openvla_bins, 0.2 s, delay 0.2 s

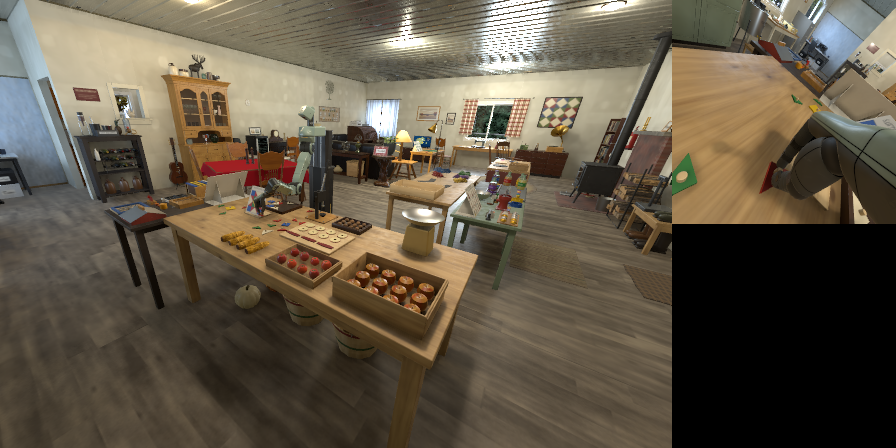R -582 -95 1957, -4 93 38, -91 -19 36, 0, tips 19 41 149, 22 68 151, 8 53 81, -13 50 72. Base. Camera 756, 3 -92 -38

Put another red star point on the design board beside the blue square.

156 124 139 129 102 117 0 128 128 128 128 128 128 128 128 128 128 128 128 128 128 128
